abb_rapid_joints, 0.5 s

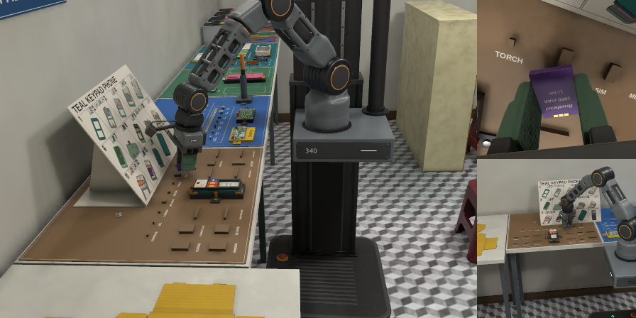R joints 49 35 100 -9 38 16, 375 -391 41, 3 -17 -99, -86 -51 6, 33. Torso joints 486. Base. Camera 1521 -44 580, -90 -16 -41, -14 99 -6
MoveAbsJ [49.2,34.7,99.6,-8.5,37.6,16.0], vmax, fine, tool0;
g_MoveTo 33.1;
Set_torso [485.9];
Set_base [0.0,0.0,0.0];

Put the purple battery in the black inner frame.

MoveAbsJ [44.7,29.3,103.3,0.0,37.2,-44.2], vmax, fine, tool0;
g_MoveTo 29.3;
Set_base [-0.1,0.0,0.0];
